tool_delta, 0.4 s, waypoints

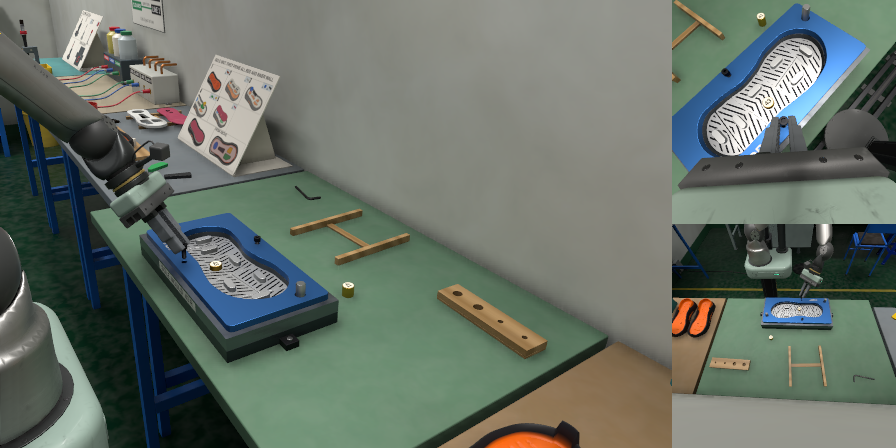R -256 445 864, 58 81 -8, -15 0 -99, 12. Base. Camera 538, 2 42 91, 100 -4 0

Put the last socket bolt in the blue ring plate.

R498500501500500500489 B500500500
